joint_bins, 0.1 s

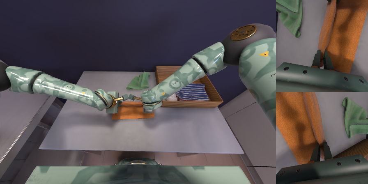R joints 109 7 -134 113 -146 66 16, 451 -48 838, 44 3 -90, 90 0 44, 12. L joints 98 36 -125 122 53 -63 34, 449 114 838, 43 -20 -88, -90 0 -44, 11. Torso joints 308. Base. Head 0 52. Camera 153 0 1337, 62 0 -79, 0 -100 0

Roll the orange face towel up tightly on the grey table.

127 125 125 132 116 137 136 24 123 129 128 133 118 119 137 21 128 128 128 128 128 128
